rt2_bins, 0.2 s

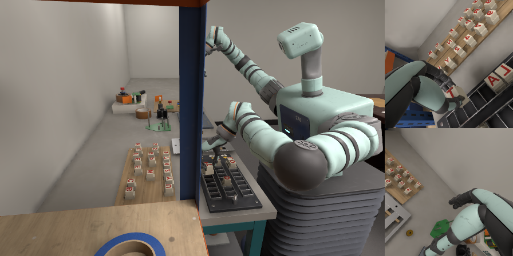R 468 -339 323, 0 0 -100, 100 0 0, 81, tips 13 -10 103, 18 89 104, 3 90 105. L 482 77 84, -6 0 -100, -100 0 6, 18, tips 13 -24 104, 18 -54 105, 4 -54 105. Base. Camera 637 689 470, -14 -92 -37, -99 15 2

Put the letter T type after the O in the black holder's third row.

0 128 128 128 128 128 128 0 128 128 128 128 128 128 128 128 128 91 108 127 128 128 128 244 128 127 128 128 128 128 128 128 128 128 128 128
